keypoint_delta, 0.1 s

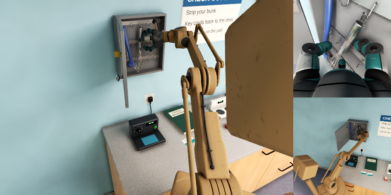R -14 296 1085, -92 23 32, 38 30 88, 62, tips 0 -38 119, 36 21 120, -39 22 120. Camera 919, 0 54 84, 100 0 0

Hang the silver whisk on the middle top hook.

R507499498503500504499498496t500500500i498500500m501500500
